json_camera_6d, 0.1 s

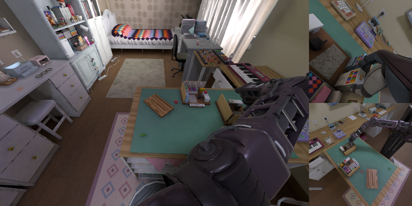R 567 75 632, -3 79 61, 99 8 -7, 31, tips 11 16 104, 21 58 105, 7 59 104, -9 36 47, -19 35 43. Base. Head -38 46. Camera 603, 0 -69 -72
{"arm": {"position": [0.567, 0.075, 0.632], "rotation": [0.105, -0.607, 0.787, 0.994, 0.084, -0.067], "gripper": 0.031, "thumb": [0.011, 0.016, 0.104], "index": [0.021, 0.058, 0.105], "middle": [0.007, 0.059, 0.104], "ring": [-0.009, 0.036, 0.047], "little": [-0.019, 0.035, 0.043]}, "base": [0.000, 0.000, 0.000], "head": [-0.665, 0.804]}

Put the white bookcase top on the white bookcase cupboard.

{"arm": {"position": [0.566, 0.077, 0.634], "rotation": [0.102, -0.604, 0.790, 0.994, 0.084, -0.064], "gripper": 0.016, "thumb": [0.014, 0.038, 0.098], "index": [0.019, 0.049, 0.102], "middle": [0.006, 0.048, 0.101], "ring": [-0.009, 0.037, 0.047], "little": [-0.019, 0.035, 0.042]}, "base": [0.000, 0.000, 0.000], "head": [-0.665, 0.804]}
